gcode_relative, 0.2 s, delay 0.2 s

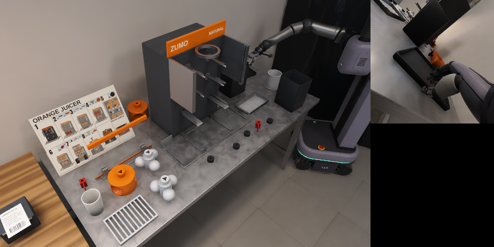R 697 -103 744, 31 28 -91, 68 61 42, 18, tips 13 24 105, 18 55 105, 3 55 105, -10 56 102. Base. Camera 830 1703 1775, 14 -73 -68, -98 -18 0

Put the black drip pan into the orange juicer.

G4 P0
